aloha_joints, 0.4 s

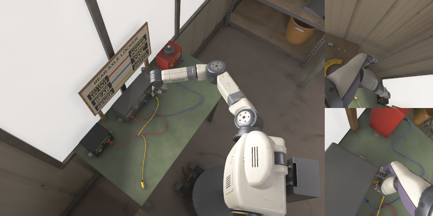R joints 53 62 -61 77 68 -85 136, 554 -479 806, 31 40 -87, -46 -73 -50, 8, tips 15 35 124, 24 59 125, 6 57 125, -10 42 56, -22 41 51. L joints 114 67 -55 124 76 -100 152, 472 279 1370, 79 -54 -29, -42 -82 39, 96, tips 15 12 123, 21 -106 124, 4 -106 125, -13 -107 122, -28 -104 102. Torso joints 677. Base. Camera 338 229 2265, 10 -39 -92, -99 -16 -4
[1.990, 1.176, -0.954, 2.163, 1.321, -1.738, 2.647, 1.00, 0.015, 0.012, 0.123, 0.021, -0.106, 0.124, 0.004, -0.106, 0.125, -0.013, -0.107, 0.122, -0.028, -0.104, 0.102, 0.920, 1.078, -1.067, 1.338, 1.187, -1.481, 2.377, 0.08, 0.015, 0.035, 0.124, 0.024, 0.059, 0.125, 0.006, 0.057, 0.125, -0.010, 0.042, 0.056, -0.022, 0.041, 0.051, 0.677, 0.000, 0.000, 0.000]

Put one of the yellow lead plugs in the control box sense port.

[1.988, 1.174, -0.956, 2.161, 1.318, -1.737, 2.646, 1.00, 0.015, 0.012, 0.123, 0.021, -0.106, 0.124, 0.004, -0.106, 0.125, -0.013, -0.107, 0.122, -0.028, -0.104, 0.102, 0.946, 1.040, -1.065, 1.274, 1.166, -1.486, 2.358, 0.00, 0.017, 0.054, 0.117, 0.022, 0.049, 0.122, 0.006, 0.048, 0.121, -0.011, 0.042, 0.056, -0.021, 0.040, 0.051, 0.677, 0.000, 0.000, 0.000]
